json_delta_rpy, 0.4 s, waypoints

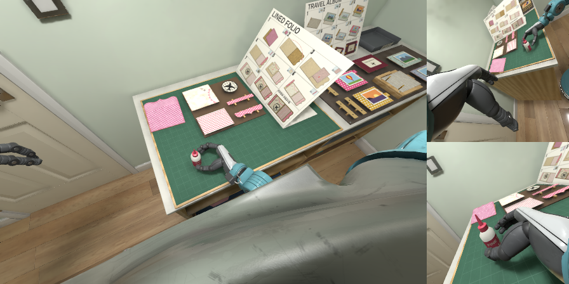R 353 -83 57, 44 78 -44, 87 -49 0, 50, tips 15 14 124, 21 79 125, 4 79 126. L 377 320 257, 0 0 -100, -58 82 0, 96, tips 15 12 123, 21 -106 124, 4 -106 125. Base. Camera 117 -27 581, 46 -21 -86, -41 -91 0

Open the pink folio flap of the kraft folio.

{"right": {"position": {"x": -1.9, "y": -36.9, "z": 24.6}, "rotation": {"roll": -4.3, "pitch": -1.8, "yaw": 5.0}, "grip": 1.00, "thumb": {"thumb_x": -0.1, "thumb_y": -24.4, "thumb_z": -0.3}, "index": {"index_x": 0.0, "index_y": 22.7, "index_z": 0.2}, "middle": {"middle_x": 0.0, "middle_y": 26.0, "middle_z": 0.2}}, "left": {"position": {"x": -0.2, "y": -0.3, "z": 0.3}, "thumb": {"thumb_x": 0.0, "thumb_y": -0.1, "thumb_z": 0.0}, "index": {"index_x": 0.0, "index_y": 0.1, "index_z": 0.0}, "middle": {"middle_x": 0.0, "middle_y": 0.1, "middle_z": 0.0}}}
